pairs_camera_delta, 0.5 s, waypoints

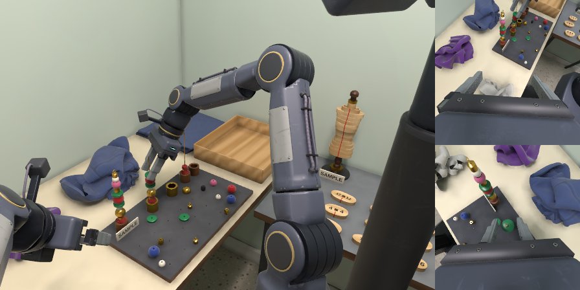R -191 73 965, -48 84 24, -44 -47 76, 41. L -258 162 619, 7 33 94, 99 9 -11, 110. Camera 1489, 3 -86 -51

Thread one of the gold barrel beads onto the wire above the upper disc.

R: position x=+40 y=-9 z=+9 rotation rx=-0.1 ry=-0.9 rz=-0.5 grip=-13 | L: position x=+0 y=+0 z=+0
